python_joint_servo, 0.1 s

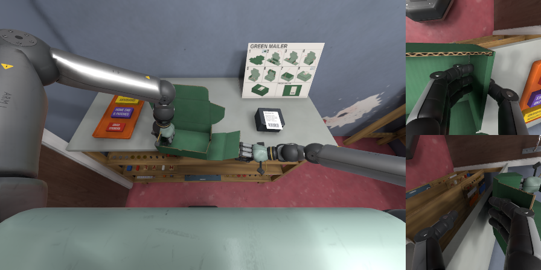R joints 53 71 -99 109 -11 23 41, 417 -159 833, 17 86 -48, 9 47 88, 59, tips 0 -39 145, 23 38 147, 0 37 146, -23 38 146. L joints 101 23 -125 105 -70 -4 67, 494 196 859, 6 24 -97, 21 95 25, 4, tips 0 15 144, 23 -7 143, 0 -7 143, -23 -6 143. Torso joints 753. Base. Head 0 57. Camera 124 -2 1466, 54 0 -84, 0 -100 0
right.servo_j([0.918, 1.236, -1.721, 1.904, -0.184, 0.408, 0.712])
right.gripper.move(0.059)
right.move_thumb(0.000, -0.039, 0.145)
right.move_index(0.023, 0.038, 0.147)
right.move_middle(0.000, 0.037, 0.146)
right.move_ring(-0.023, 0.038, 0.146)
left.servo_j([1.757, 0.402, -2.190, 1.825, -1.230, -0.068, 1.162])
left.gripper.move(0.004)
left.move_thumb(0.000, 0.015, 0.144)
left.move_index(0.023, -0.007, 0.143)
left.move_middle(0.000, -0.007, 0.143)
left.move_ring(-0.023, -0.006, 0.143)
torso.move(0.753)
base.move(0.000, 0.000, 0.000)
head.move(0.000, 0.994)

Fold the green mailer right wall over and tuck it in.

right.servo_j([1.008, 1.267, -1.673, 2.034, -0.322, 0.289, 0.794])
right.move_thumb(0.000, -0.040, 0.145)
right.move_ring(-0.023, 0.038, 0.147)
left.servo_j([1.752, 0.397, -2.192, 1.821, -1.228, -0.071, 1.163])
left.gripper.move(0.000)
left.move_thumb(0.000, -0.011, 0.131)
left.move_index(0.023, 0.003, 0.139)
left.move_middle(0.000, 0.003, 0.139)
left.move_ring(-0.023, 0.000, 0.141)
